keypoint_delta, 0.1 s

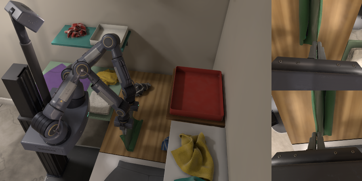R -96 1290 948, 0 100 0, 98 0 -22, 2. L -63 1291 1088, -1 100 0, -97 0 22, 2. Base. Camera 2154, -1 70 72, 100 2 0

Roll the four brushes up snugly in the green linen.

R523495496491500500500501498 L522495494492500503500501501 B500500500
